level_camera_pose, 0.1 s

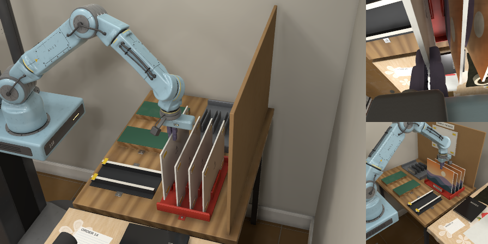R -72 945 1185, 0 100 0, 95 0 -31, 4. Base. Camera 1181, -2 60 80, 100 4 0
R482736546500600500595500469004 B500500500

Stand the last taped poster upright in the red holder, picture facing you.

R482741546500600500595500469000
